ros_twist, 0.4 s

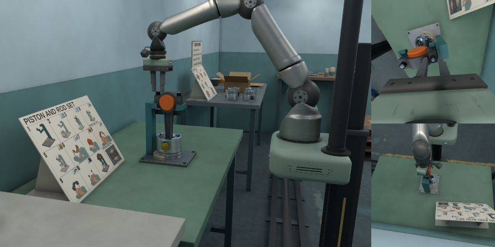R 595 11 1071, 0 -1 -100, 99 -15 0, 26. Camera 128 1315 1269, 25 -94 -24, -96 -26 1

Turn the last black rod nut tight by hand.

twist: {linear: {x: 0.003, y: 0.000, z: -0.003}, angular: {x: 0.00, y: 0.01, z: 2.17}}
gripper: {position: 0.026}
